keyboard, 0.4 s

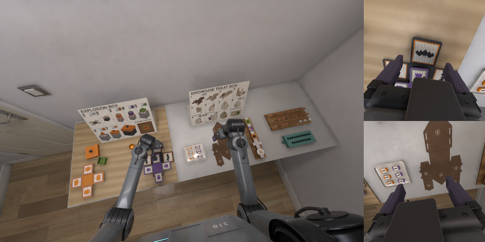R 247 787 198, 0 100 0, 98 0 20, 94. L -187 921 157, 0 100 0, 99 0 15, 94. Base. Camera 989, 0 93 36, 100 0 0

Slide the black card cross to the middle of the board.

L> f23 i1
